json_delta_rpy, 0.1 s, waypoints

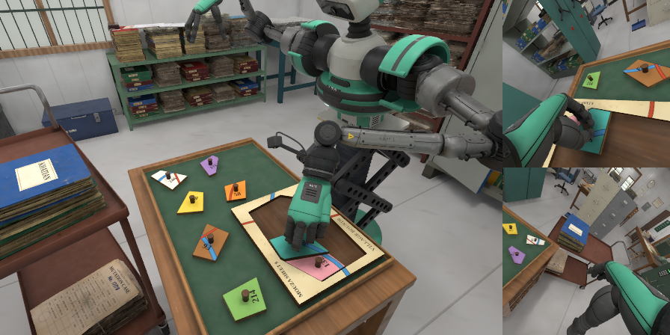R 443 -313 334, 0 0 -100, 100 0 0, 96, tips 15 -12 123, 21 106 124, 4 106 125, -13 107 122, -28 104 102. L 530 351 42, 3 -1 -100, -76 -65 -1, 5, tips 15 -36 124, 24 -52 124, 7 -59 125, -10 -41 62, -21 -40 56. Base. Camera 794 653 489, -39 -73 -56, -88 47 -1

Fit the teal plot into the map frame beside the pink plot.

{"right": {"position": {"x": -0.4, "y": -0.2, "z": 0.0}}, "left": {"position": {"x": 0.8, "y": -2.4, "z": 7.9}, "rotation": {"roll": 0.0, "pitch": 0.0, "yaw": -0.1}, "grip": 0.00, "thumb": {"thumb_x": -0.6, "thumb_y": -3.0, "thumb_z": -0.8}, "index": {"index_x": 0.0, "index_y": 0.1, "index_z": 0.0}, "middle": {"middle_x": -0.2, "middle_y": 1.2, "middle_z": -0.8}, "ring": {"ring_x": -0.1, "ring_y": 0.9, "ring_z": 0.7}, "little": {"little_x": 0.3, "little_y": 0.0, "little_z": -0.2}}, "base": {"forward": -0.1, "left": -0.1, "turn_left": 0.0}}
